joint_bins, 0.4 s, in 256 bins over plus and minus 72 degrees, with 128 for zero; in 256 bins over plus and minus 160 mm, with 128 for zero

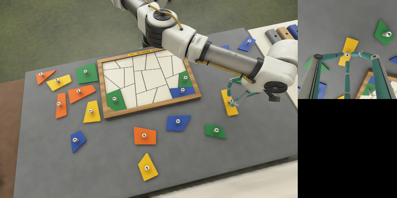R joints 106 -1 -94 35 -82 94 -29, 714 76 49, -1 -1 -100, -42 -91 1, 29, tips 0 -21 200, 18 10 199, -18 11 200. Torso joints 231. Base. Camera 814 -352 700, -36 12 -92, 41 91 -4

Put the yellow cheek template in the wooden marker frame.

128 128 128 127 128 128 128 42 128 128 128 128 128 128 128 128 128 128 128 128 128
